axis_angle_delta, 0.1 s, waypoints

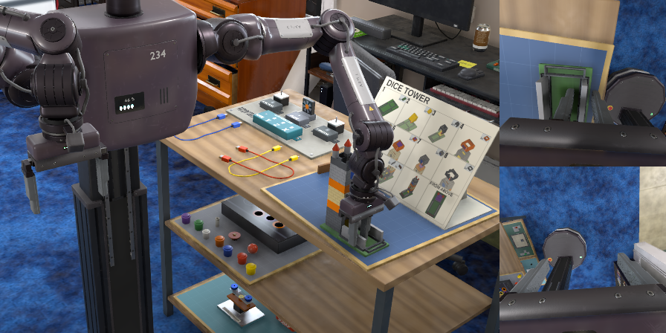R 366 -248 1211, 0 0 -100, 0 -100 0, 110. L 307 488 840, 0 0 -100, 8 -100 0, 28. Base. Camera 1440 -571 1861, -74 48 -48, 53 85 2

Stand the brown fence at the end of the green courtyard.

right position: 0.0 0.0 0.0; rotation: 0.73 -0.68 -0.02 0.1
left position: 0.0 0.0 2.0; rotation: -0.06 1.00 -0.02 0.8
base: 0.0 0.0 0.0
